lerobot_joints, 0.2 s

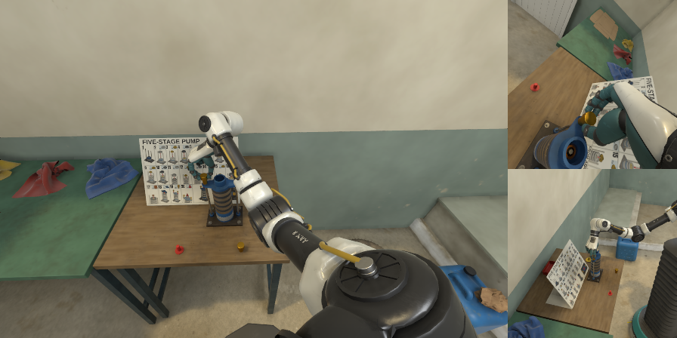R joints 44 19 76 45 -97 -44, 591 -298 244, -1 -1 -100, 67 74 -1, 19, tips 16 29 124, 24 63 125, 7 63 125, -10 43 56, -22 42 51. Torso joints 444. Base. Head -42 41. Camera 55 -62 756, 57 -50 -65, -67 -75 0
{"j1.pos": 44.4, "j2.pos": 19.4, "j3.pos": 76.3, "j4.pos": 44.5, "j5.pos": -96.5, "j6.pos": -43.6, "grip.pos": 20, "thumb_x.pos": 15.5, "thumb_y.pos": 28.9, "thumb_z.pos": 124.2, "index_x.pos": 23.7, "index_y.pos": 63.2, "index_z.pos": 125.2, "middle_x.pos": 6.7, "middle_y.pos": 63.2, "middle_z.pos": 125.4, "ring_x.pos": -10.1, "ring_y.pos": 43.2, "ring_z.pos": 55.7, "little_x.pos": -21.9, "little_y.pos": 41.7, "little_z.pos": 50.7, "t1.pos": 444.2, "forward.pos": 0.0, "left.pos": 0.0, "turn_left.pos": 0.0, "pan.pos": -41.7, "tilt.pos": 40.6}

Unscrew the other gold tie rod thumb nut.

{"j1.pos": 53.4, "j2.pos": 18.9, "j3.pos": 60.7, "j4.pos": 49.7, "j5.pos": -103.9, "j6.pos": -66.8, "grip.pos": 5, "thumb_x.pos": 16.3, "thumb_y.pos": 46.2, "thumb_z.pos": 119.1, "index_x.pos": 22.9, "index_y.pos": 54.9, "index_z.pos": 123.3, "middle_x.pos": 6.3, "middle_y.pos": 55.0, "middle_z.pos": 122.3, "ring_x.pos": -10.2, "ring_y.pos": 43.4, "ring_z.pos": 55.6, "little_x.pos": -21.3, "little_y.pos": 41.3, "little_z.pos": 51.6, "t1.pos": 444.2, "forward.pos": 0.0, "left.pos": -0.2, "turn_left.pos": 0.0, "pan.pos": -41.6, "tilt.pos": 40.6}
